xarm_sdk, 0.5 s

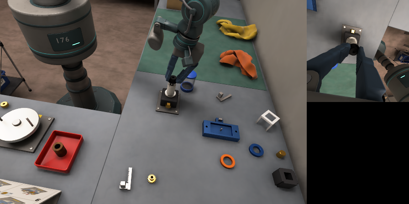R 646 246 940, -12 -13 -98, -68 -71 18, 22. Camera 1029 -79 1390, -53 36 -77, 50 86 6
arm.set_servo_cartesian([645.7, 245.8, 940.0, 169.7, -0.2, -43.6])
arm.set_gripper_position(208)

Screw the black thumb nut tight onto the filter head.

arm.set_servo_cartesian([651.8, 243.4, 931.4, 170.0, -0.1, -10.0])
arm.set_gripper_position(158)
